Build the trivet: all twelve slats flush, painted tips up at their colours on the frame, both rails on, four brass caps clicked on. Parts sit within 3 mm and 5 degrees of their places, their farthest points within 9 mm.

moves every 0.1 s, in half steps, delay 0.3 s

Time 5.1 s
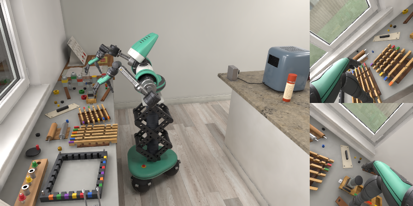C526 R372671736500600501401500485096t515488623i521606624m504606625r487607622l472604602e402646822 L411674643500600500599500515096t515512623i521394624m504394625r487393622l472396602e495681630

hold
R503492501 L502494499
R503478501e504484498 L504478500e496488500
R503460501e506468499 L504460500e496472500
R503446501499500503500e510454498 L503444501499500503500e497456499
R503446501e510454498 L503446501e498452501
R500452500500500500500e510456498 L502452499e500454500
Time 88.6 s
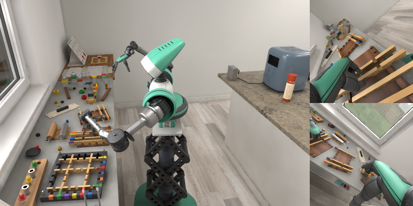C526 R434659710500600500401500484096t515488623i521606624m504606625r487607622l472604602e523659737 L397727600500600500509500400000t515464624i516443626m507456565r490459558l479460552e452684513

L503458399500452500500
L504482381502444499500r499499499l500499500
L503496375500440500500e589464425
L501500376500438500500e590456433
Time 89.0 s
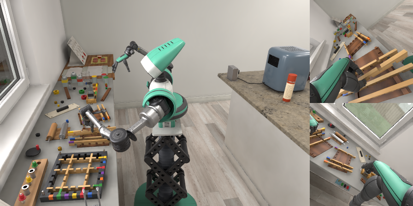C526 R434659711500600500401500484096t515488623i521606624m504606625r487607622l472604602e523659737 L398717590499600500526500403000t515464624i516443626m507455563r490459557l478459551e456680506

L502500377500438500500
L502500377500440500500
L502496377500440500500
L503498375500438500500
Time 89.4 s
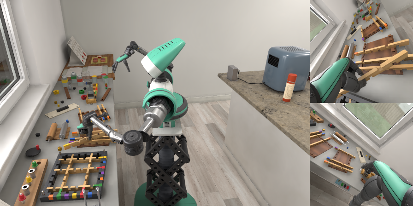C526 R434659710500600500401500484096t515488623i521606624m504606625r487607622l472604602e523659737 L398716564500600500565501424000t515464624i516443626m507455563r490458556l478458551e474673491

L503500375498438501500
L501500376498440501500
L502500377500440500500
L503504384500442500500
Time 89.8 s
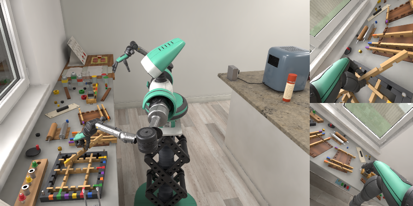C526 R434659710500600500401500484096t515488623i521606624m504606625r487607622l472604602e523659737 L398716538499600501591501459000t515464624i516443626m507455563r490458556l478458551e491664483

L502524415499458498500
L500540453499476498500
L499534483
L499514498498498501500
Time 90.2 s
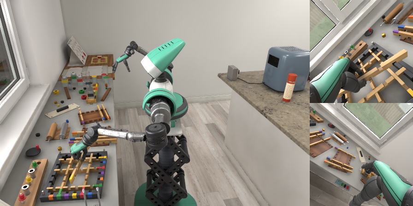C526 R434659710500600500401500484096t515488623i521606624m504606625r487607622l472604602e523659737 L399717513499600501600501500000t515464624i516443626m507455563r490458556l478458551e502657481

hold
hold
hold
hold
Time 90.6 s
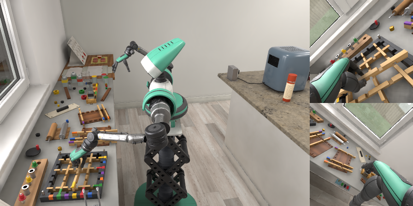C526 R434659710500600500401500484096t515488623i521606624m504606625r487607622l472604602e523659737 L398723509500600500600500506000t515464624i516443626m507455563r490458556l478458551e502657481

L499508498501498502500
L497516499503494505500
L497516499
L500512500
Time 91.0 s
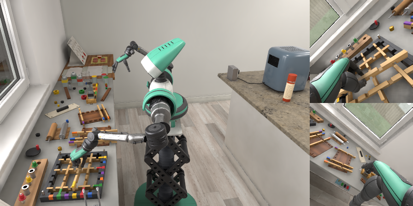C526 R434659710500600500401500484096t515488623i521606624m504606625r487607622l472604602e523659737 L399723509499600500600501507000t515464624i516443626m507455563r490458556l478458551e502657481

L500512500
L500512500
hold
hold
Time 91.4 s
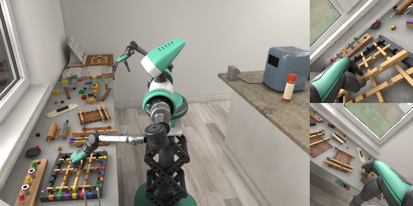C526 R434659710500600500401500484096t515488623i521606624m504606625r487607622l472604602e523659737 L398726509497600501600503509000t515464624i516443626m507455563r490458556l478458551e502657481

Lt502491497r500499499
hold
L500500500
L500504500
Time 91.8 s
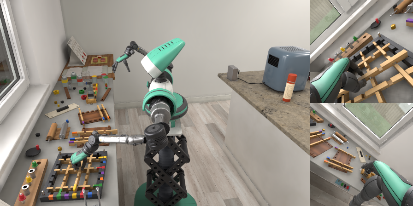C526 R434659710500600500401500484096t515488623i521606624m504606625r487607622l472604602e523659737 L398727509497600501600503509000t515464624i516443626m507455563r490458556l478458551e502658481

L500510500
L502512499
L502510499
L500510500
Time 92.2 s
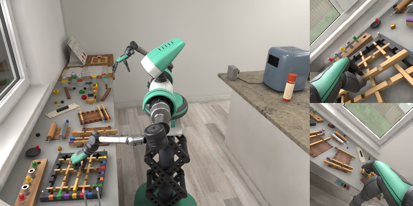C526 R434659710500600500401500484096t515488623i521606624m504606625r487607622l472604602e523659737 L398728509497600501600503509001t515464624i516443626m507455563r490457556l478458551e502658481

L500510500
L500512500
L500512500
L500512500
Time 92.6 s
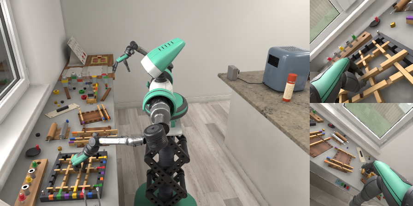C526 R434659710500600500401500484096t515488623i521606624m504606625r487607622l472604602e523659737 L398730509497600501600503509001t515464624i516443626m507455563r490457556l478458551e501658481

L500510500
L500506500
hold
hold
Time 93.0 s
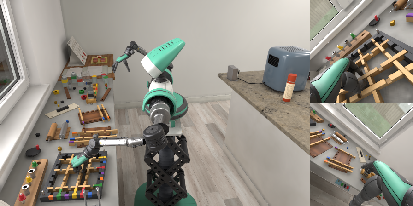C526 R434659710500600500401500484096t515488623i521606624m504606625r487607622l472604602e523659737 L398733509497600501600503509001t515464624i516443626m507455563r490457556l478458551e501659482

Lt501495499i501506498
L500500500t500499500i500501500
Lt500501500i500499500
L500498500t500501500i500498500
L500488500t500502500i500498500
L500474500t500503500i499497500
L498454505499498498500t500505500i499495500m500500502r500501502l500501501
L492442515498492496500t500502500i499496499m500501506r500502506l501502505
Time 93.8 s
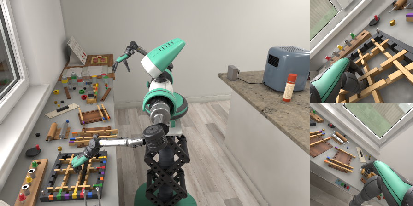C526 R434659710500600500401500484096t515488623i521606624m504606625r487607622l472604602e523659737 L398733509497600501600502509004t515466624i516441626m507455563r490457556l478458551e500659482

L476448547498472496500m500501504r500501505l500501504
L458466579498452496500m500501506r500501503l501502504
L445482599499442498500m499499504r500502504l501502503e381572534
L442494602500438500500l501501503e368568553
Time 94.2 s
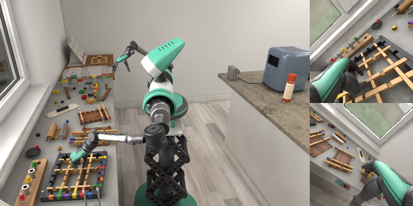C526 R434658710500600500401500484096t515488623i521606624m504606625r487607622l472604602e523659737 L397723511499600500599501514009t515470624i515437626m507456567r490459560l478460554e501658482

L443498604498438501500m500500502e363564575
L448500602498438501500m500500502r500500502
L457498591498448501500i500501500r500499501l500500501
L466498573498460501500m500500502r500499501
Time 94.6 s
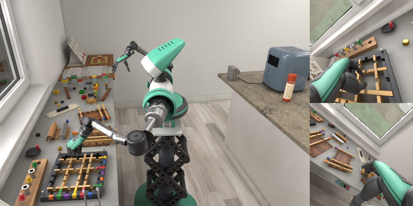C526 R434659710500600500401500484096t515488623i521606624m504606625r487607622l472604602e523659737 L387720531500600501585499553009t515470624i515436625m506455571r490461564l479461558e479671488

L481500540498476501500
L493500514m500501501
hold
hold
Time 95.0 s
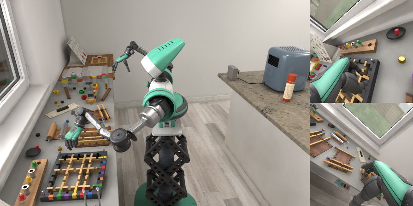C526 R434659710500600500401500484096t515488623i521606624m504606625r487607622l472604602e523659737 L378720548500600500562500578009t515470624i515436625m506456573r490460566l478461559e456680506

hold
hold
L500502500
hold
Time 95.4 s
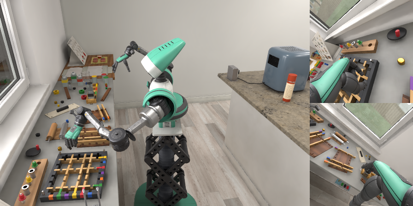C526 R434658710500600500401500484096t515488623i521606624m504606625r487607622l472604602e523659737 L378720549500600500561500579008t515470624i515437625m506456574r490460566l478461559e454681509

hold
L500500500
hold
hold
B501498497
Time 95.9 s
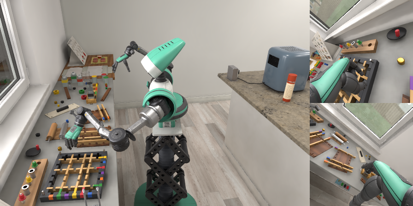C526 R434659710500600500401500484096t515488623i521606624m504606625r487607622l472604602e523659737 L378720549500600500561500579008t515470624i515437625m506456574r490460566l478461559e454681509

B503494487
B506487472
L498500505500500500500 B509480458
B511474446
B513469436
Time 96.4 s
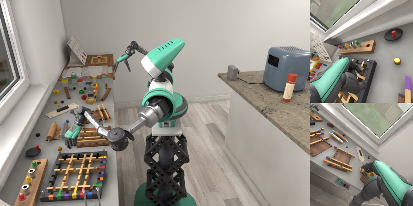C526 R436658713500600500401500486096t515488623i521606624m504606625r487607622l472604602e524659738 L376720553500600500563500578008t515470624i515437625m506456574r490460566l478461559e453681510

B514466429
B515464425
B515464424
B515465426
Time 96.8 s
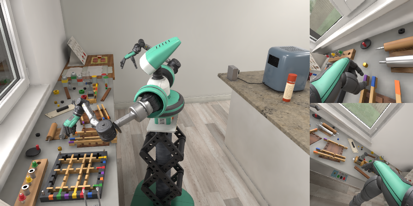C526 R449659736500600500400500503096t515488623i521606624m504606625r487607622l472604602e539659745 L364720589500600500575500566008t515470624i515437625m506456574r490460566l478461559e434681531

L502498499 B514467431
B512471439
B510476450
B507483463
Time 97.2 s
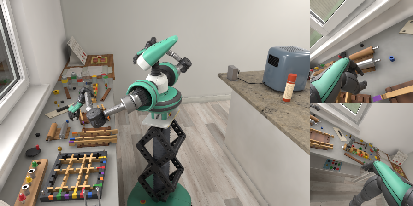C526 R473659763500600500403500524096t515488623i521606624m504606625r487607622l472604602e562659751 L357720637500600500587500548008t515470624i515437625m506456574r490460566l478461559e413681565

B505490478
hold
hold
hold
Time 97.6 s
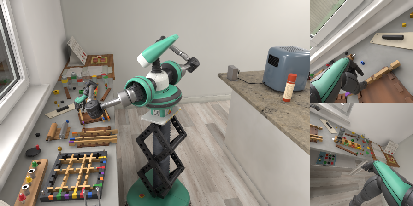C526 R491659777500600499407500537096t515488623i521606624m504606625r487607622l472604602e579659753 L359720668500600499593500536008t515470624i515437625m506456574r490460566l478461559e404681591

hold
hold
L499516498
L494532492
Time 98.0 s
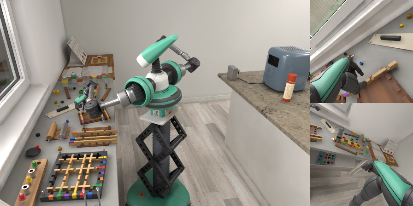C526 R491658776500600500407500537096t515488623i521606624m504606625r487607622l472604602e581659753 L358720667500600500593500536008t515470624i515437625m506456574r490460566l478461559e403681593

L493528490500498500500
hold
hold
hold
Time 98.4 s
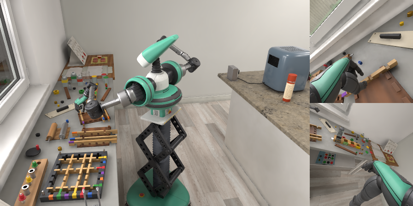C526 R491659776500600500407500537096t515488623i521606624m504606625r487607622l472604602e581659753 L358724667500600500593500536008t515470624i515437625m506456574r490460566l478461559e404682593

hold
hold
hold
hold
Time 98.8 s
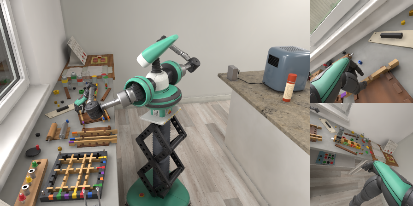C526 R491659776500600500407500538096t515488623i521606624m504606625r487607622l472604602e581659753 L358725667500600500593500537008t515470624i515437625m506456574r490460566l478461559e404683592

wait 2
L502512499
L504524498
L501528497
L499522498
L500522500
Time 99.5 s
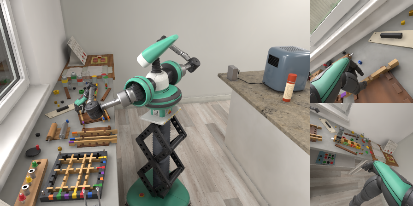C526 R491659776500600500407500538096t515488623i521606624m504606625r487607622l472604602e581659753 L358726667500600500593500537008t515470624i515437625m506456574r490460566l478461559e404683592

L502520499
hold
L500502500
hold
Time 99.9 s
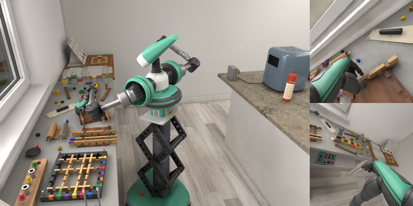C526 R491659776500600500407500538096t515488623i521606624m504606625r487607622l472604602e581659753 L358731666500600500593500537008t515470624i515437625m506456574r490460566l478461559e405685592

hold
Lt500497500i500502500
Lt500495500i500504500
Lt500495500i500504500
Lt500495500i501505500
Lt500495500i501505500
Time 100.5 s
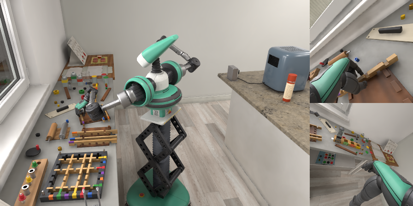C526 R491659776500600500407500538096t515488623i521606624m504606625r487607622l472604602e581659753 L358733666500600500593500537007t515469624i515437625m506456574r490460566l478461559e405685592

Lt500499499i500502499
Lt500495498i500506498m500500499r500500499l501499499
Lt501491496i502509496m500500497r500500497l501500497
Ll501500497
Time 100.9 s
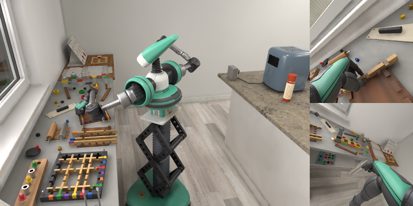C526 R491659776500600500407500538096t515488623i521606624m504606625r487607622l472604602e581659753 L358732666500600500593500537000t515464625i516441626m506456574r490460566l478461559e405685592

Lt501490497i501508497m500500497r500500497l501500497
Lm500500497r500500497l501499497
Lm500500497
L500496500t501491498m500500497r500500497l500500498
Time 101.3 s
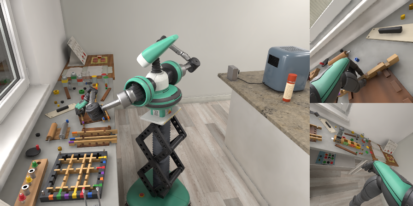C526 R491659776500600500407500538096t515488623i521606624m504606625r487607622l472604602e581659753 L358733666500600500593500537000t516464624i517442625m506456572r490460563l479461557e405685592

L500486500m500500497l500500498
L500470500m500500497r500499497
L500454500
L503442492m500500497l500499499
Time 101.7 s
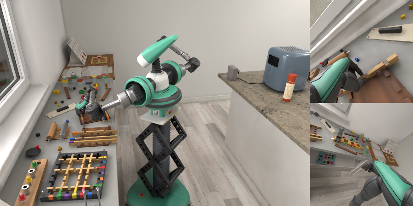C526 R491659776500600500407500538096t515488623i521606624m504606625r487607622l472604602e581659753 L358732666500600500593500537000t515463624i516442625m506456568r490460560l479460554e405685592

L511440457500490500500e497472466
L519442418500482500500m500499498r500499499l500499499
L524462387499476498500
L526484373499472498500
